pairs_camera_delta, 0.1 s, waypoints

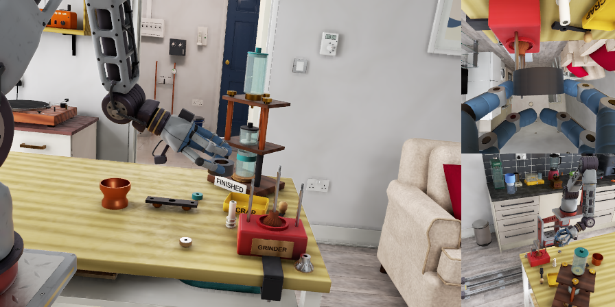R -16 9 947, 86 48 13, 1 -28 96, 53, tips 19 -34 146, 18 36 147, -18 9 140, -18 -10 141. Base. Camera 454, 10 -96 -26

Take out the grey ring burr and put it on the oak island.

position x=-18 y=+14 z=+10 rotation rx=-0.1 ry=-0.3 rz=+0.1 grip=-14 thumb thumb_x=+0 thumb_y=+20 thumb_z=-5 index index_x=+0 index_y=-28 index_z=-7 middle middle_x=+0 middle_y=+0 middle_z=+0 ring ring_x=+0 ring_y=+0 ring_z=+0 | base forward=+0 left=+0 turn_left=+0.0
